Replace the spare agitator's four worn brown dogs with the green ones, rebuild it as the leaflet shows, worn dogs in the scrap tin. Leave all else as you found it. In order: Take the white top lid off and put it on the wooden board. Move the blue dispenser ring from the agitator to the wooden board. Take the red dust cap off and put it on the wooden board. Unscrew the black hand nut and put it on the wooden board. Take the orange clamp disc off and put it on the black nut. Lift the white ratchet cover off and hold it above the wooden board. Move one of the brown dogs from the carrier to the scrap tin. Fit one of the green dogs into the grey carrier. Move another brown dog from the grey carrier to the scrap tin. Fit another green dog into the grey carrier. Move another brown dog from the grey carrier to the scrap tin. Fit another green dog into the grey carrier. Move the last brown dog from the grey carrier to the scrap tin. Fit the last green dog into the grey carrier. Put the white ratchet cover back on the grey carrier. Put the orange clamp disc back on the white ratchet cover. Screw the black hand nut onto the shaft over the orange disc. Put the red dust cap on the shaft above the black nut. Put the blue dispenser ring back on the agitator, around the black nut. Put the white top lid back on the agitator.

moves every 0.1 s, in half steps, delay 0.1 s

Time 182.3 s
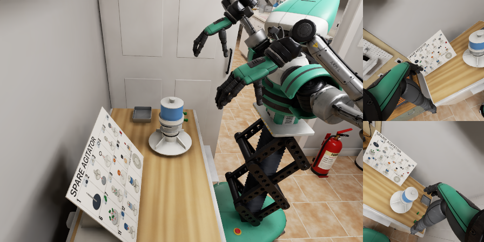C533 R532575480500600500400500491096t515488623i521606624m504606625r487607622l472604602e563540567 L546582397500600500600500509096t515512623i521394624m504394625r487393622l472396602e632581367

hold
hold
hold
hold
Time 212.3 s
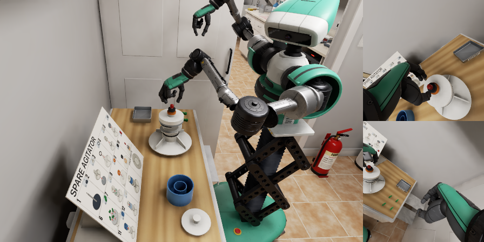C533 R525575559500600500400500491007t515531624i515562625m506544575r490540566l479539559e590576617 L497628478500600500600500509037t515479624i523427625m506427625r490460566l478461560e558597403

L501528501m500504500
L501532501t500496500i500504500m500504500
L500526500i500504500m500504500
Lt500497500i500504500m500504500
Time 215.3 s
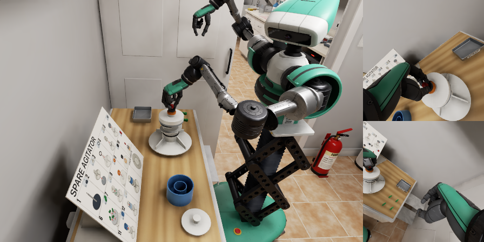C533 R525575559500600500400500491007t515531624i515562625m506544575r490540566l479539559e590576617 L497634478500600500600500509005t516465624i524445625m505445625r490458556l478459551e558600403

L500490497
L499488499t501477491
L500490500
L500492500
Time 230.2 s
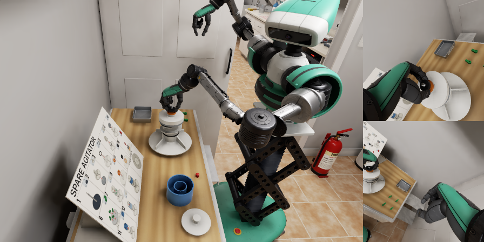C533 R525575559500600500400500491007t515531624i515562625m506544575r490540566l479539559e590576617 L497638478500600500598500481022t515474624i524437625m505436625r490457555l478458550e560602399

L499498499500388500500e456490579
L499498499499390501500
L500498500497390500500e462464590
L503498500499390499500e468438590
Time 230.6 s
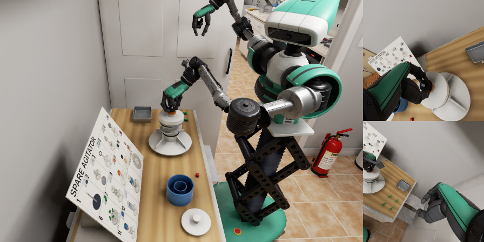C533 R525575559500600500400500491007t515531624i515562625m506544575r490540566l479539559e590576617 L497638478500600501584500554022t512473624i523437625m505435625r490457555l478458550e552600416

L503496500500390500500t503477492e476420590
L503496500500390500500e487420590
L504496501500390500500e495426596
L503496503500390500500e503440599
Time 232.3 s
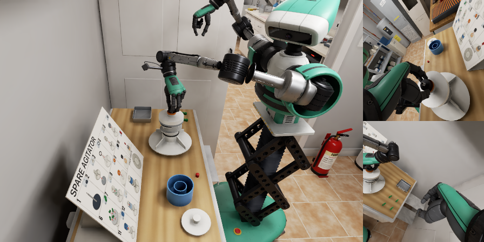C533 R525575559500600500400500491007t515531624i515562625m506544575r490540566l479539559e590576617 L497638478500600500458500591027t514474624i524433625m506431626r490457555l478458550e550578449

L499500501500614500500t500504500i500497500m500497500
L499496501500620503500e511454415
L501496501499620501500
L503498500499620499500r500502504l501502502
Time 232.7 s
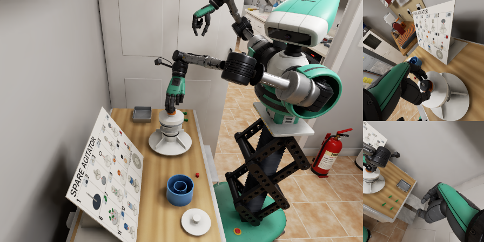C533 R525575558500600500400500491007t515531624i515562625m506544575r490540566l479539559e590576617 L497638478500600500537500593034t514478624i524430625m506429626r490457555l478458550e552571432

L500498500499618499500m500500499l501502505
L500500500500618500500i500499500r500502507l500501504
L499500499500618500500r500500504l500501506e536496397
L500500497500618500500t501500501r500500502
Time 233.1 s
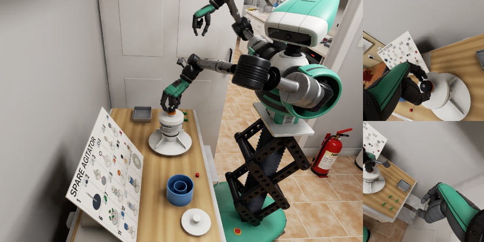C533 R525575558500600500400500491007t515531624i515562625m506544575r490540566l479539559e590576617 L497638478500600499593500536034t514478624i524429625m506429625r490459562l478460555e558568413

L501500499500618500500r500500502l501501504
L501504499501614499500r500500502e536532421
L500502497501604499500t500499500
L497502497501594499500r500500502
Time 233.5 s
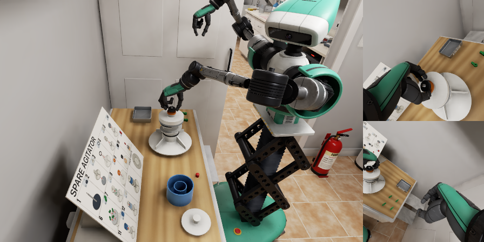C533 R525575558500600500400500491007t515531624i515562625m506544575r490540566l479539559e590576617 L498638478500600499591499459034t515478625i524429625m506429625r490459564l479461559e564573397

L497500497501590499500
L499502499501588499500
L499502499501588499500r500501501
L499504499500594497500
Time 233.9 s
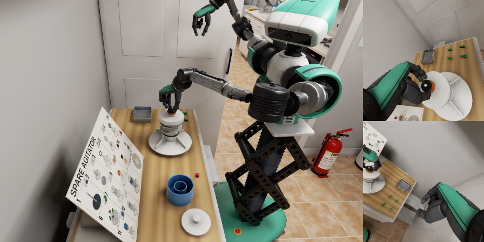C533 R525575558500600500400500491007t515531624i515562625m506544575r490540566l479539559e590576617 L497638478499600499551499414034t515478625i524429625m506429625r490459565l479461559e564582394

L500504500500604497500
L501502501501612496500
L501502501500618497500e448528594
L503502503500620497500
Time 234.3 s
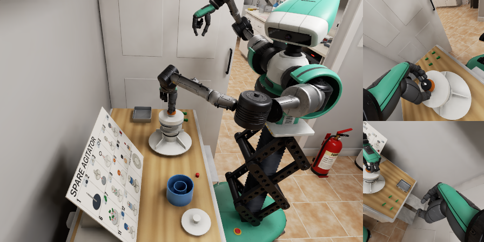C533 R525575558500600500400500491007t515531624i515562625m506544575r490540566l479539559e590576617 L497638478499600499478499402034t515478625i524429625m506429625r490460566l479461559e556591406

L503500503500620497500
L504500504500600497500
L503498503499556499500
hold
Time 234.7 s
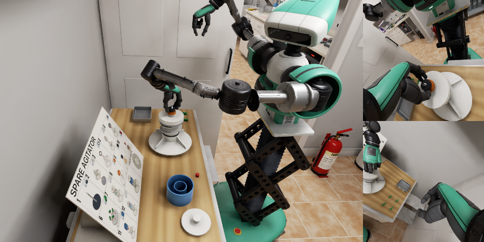C533 R525575559500600500400500491007t515531624i515562625m506544575r490540566l479539559e590576617 L497638479500600501423501436034t515478625i524429625m506429625r490460566l479461559e549592428

L501500496497502500500
hold
Lt500497500i500502500m501502500
Lt500495500i500505500m501507500
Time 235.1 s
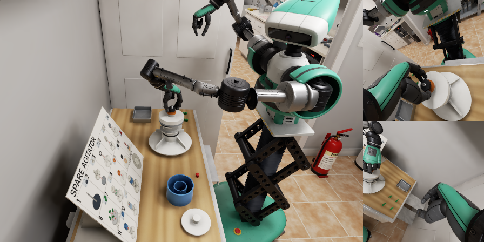C533 R525575558500600500400500491007t515531624i515562625m506544575r490540566l479539559e590576617 L497638478500600500423500437033t515477625i524429625m506429625r490460566l479461559e549592429

L503498500t500495500m500510500
L501498499t500498500i500505500m500505500
Lt500500499i500505500m499500500
Lt500497499i499501500m500502499
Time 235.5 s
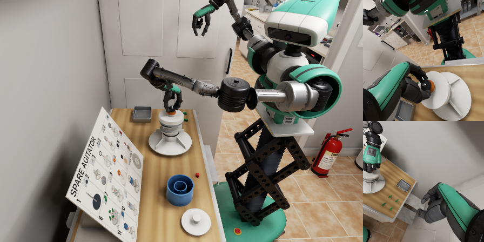C533 R525575559500600500400500491007t515531624i515562625m506544575r490540566l479539559e590576617 L497638478500600500423500437027t515476625i524434626m506434626r490460566l479461559e549592428

L501500499500496500500t501488498i499504499m500507498r500500499l500499499e501492493
L499500499500458500500t502480495i498508497m500511496r500500497l500500498e508494447
L499500499499414501500t502480494l501500497
L500500497500386500500t502479494i498510497m499510496r500500497l501500497
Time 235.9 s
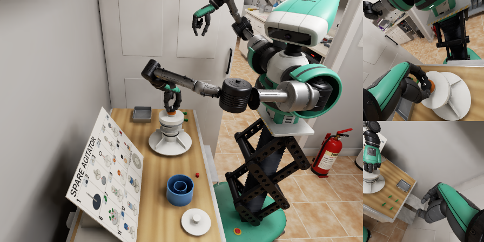C533 R525575559500600499400500491007t515531624i515562625m506544575r490540566l479539559e590576617 L497638478500600499443499418023t515473624i524434625m506436625r490460564l479461557e551591419

L500498497501380501500t502477493i498512497m499511496r500500497e552490377
L499498499503380503500t503475492i498513496m500513495r500500497l501500498
L499498499503384503500r500500497l500500498e554456416
L500496500503392503500r500500497l500500498
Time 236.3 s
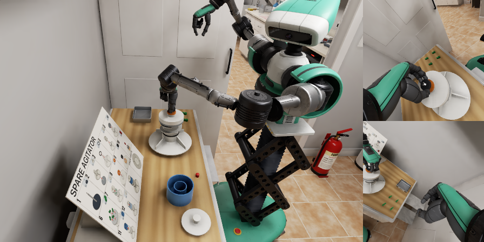C533 R525575558500600500400500491007t515531624i515562625m506544575r490540566l479539559e590575617 L497638478500600499520499402022t514472624i524434625m507436625r490460560l479461555e561587398

Re501498499 L499496501503402503500t504476492l500500498e530432471
L499496501503408503500
L499496501501412501500r500499498l500499499
L499496501501412501500e499464516
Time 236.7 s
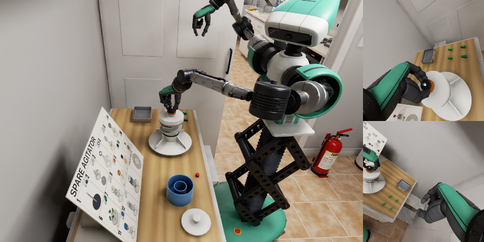C533 R525575558500600500400500491007t515531624i515562625m506544575r490540566l479539559e590575617 L497638478501600500576499434022t514473624i524435625m507436625r490460558l479461553e565575395

L500496503500406500500e485484527
L500496503501396501500t505475491r499499499l500499499
L499496504500388503500
L499494504499382501500
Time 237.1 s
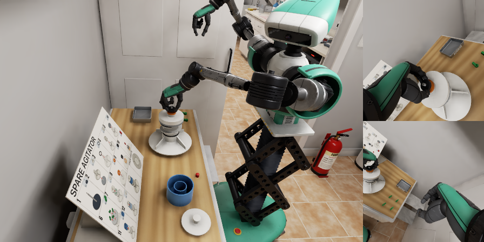C533 R525575558500600500400500491007t515531624i515562625m506544575r490540566l479539559e590575617 L497638477501600500600499498022t514473624i524435625m507436625r490459557l478459552e561572402

L499494504499380501500r500498499l500499499e457488599
L499494504500380500500e461492606
L499496504500380500500e467498609
L499496504500378500500e471510610
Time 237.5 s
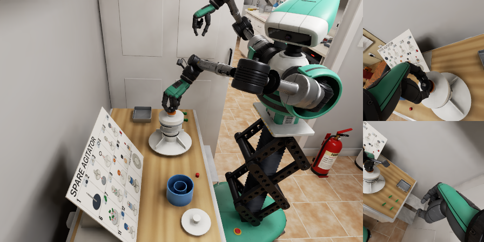C533 R525575558500600500400500491007t515531624i515562625m506544575r490540566l479539559e590575617 L497638477500600500569499572022t513473624i524436625m507436625r490457556l478458551e554570421

L499496504500378500500
L500496503500378500500t508474491m499513494
L499496501499380499500
Re499500499 L500498500500380497500e499526595
